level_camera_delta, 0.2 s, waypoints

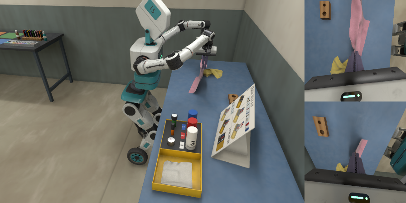R 365 650 1373, 6 96 26, -97 0 24, 2. L 414 681 1617, 0 97 -26, -100 0 1, 3. Base. Camera 888, -1 57 82, 100 1 0

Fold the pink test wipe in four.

R492484499500500501502 L491485498500500500503 B500500500
